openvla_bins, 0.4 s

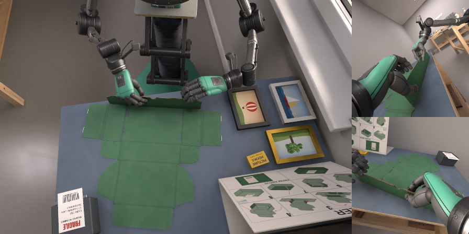R -124 -65 846, 50 45 74, -1 86 -51, 0, tips 18 38 122, 21 49 124, 8 49 124, -12 48 121, -27 49 110. L 54 -85 835, -65 45 61, 72 9 69, 50, tips 15 -14 124, 21 -79 125, 4 -79 125, -12 -80 122, -28 -82 109. Base. Camera 1626, 0 -40 -92

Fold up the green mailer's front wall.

128 128 128 128 128 128 0 128 128 128 128 128 128 128 128 128 128 128 128 128 128 128 129 129 128 128 128 128 134 128 128 128 128 128 128 128 128 128 128 128 128 128 128 128 128 128 128
